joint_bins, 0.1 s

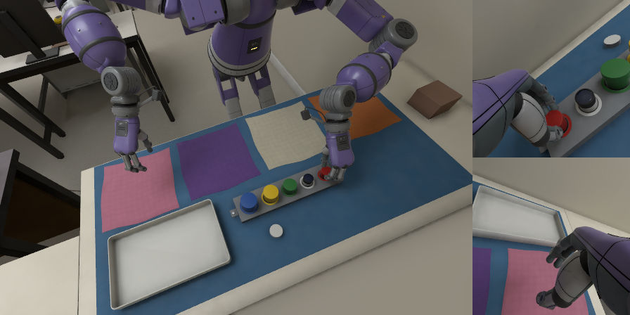R joints 59 124 -63 131 -133 34 -97, 328 -485 139, 1 1 -100, 84 -54 0, 50, tips 15 14 125, 24 79 126, 6 79 126, -10 40 66. L joints 93 30 -83 103 34 -70 69, 548 17 49, 1 -5 -100, -99 17 -2, 24, tips 15 -26 124, 23 -65 125, 6 -65 125, -10 -43 56. Torso joints 412. Base. Camera 773 -317 674, -52 13 -84, 37 93 -9

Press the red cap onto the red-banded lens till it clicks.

128 128 128 128 128 128 128 133 128 128 128 128 128 128 128 128 128 128 128 128 127 128 128 128 127 128 128 25 128 128 128 128 128 128 128 128 128 128 128 128 128 128 128 128
